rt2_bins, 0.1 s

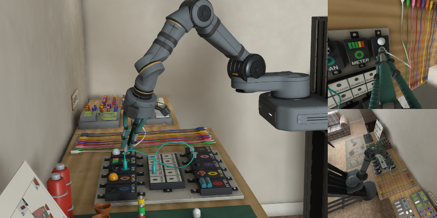R 638 95 63, 27 -32 -91, 58 -70 42, 15. Camera 596 1640 515, -5 -98 -21, -100 6 -3

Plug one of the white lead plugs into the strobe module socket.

0 128 128 126 128 128 128 255
